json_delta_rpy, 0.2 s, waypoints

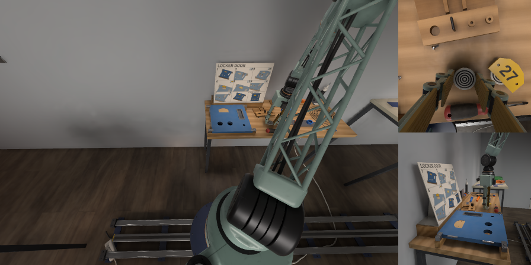R 423 -656 39, 0 0 -100, -66 -75 0, 48. Base. Camera 48 173 774, 56 -30 -77, -47 -88 0

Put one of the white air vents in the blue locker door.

{"arm": {"position": {"x": 4.7, "y": 8.8, "z": 30.0}, "rotation": {"roll": 0.1, "pitch": 0.1, "yaw": 0.1}, "grip": 0.22}, "base": {"forward": -0.2, "left": -0.6, "turn_left": 0.0}}
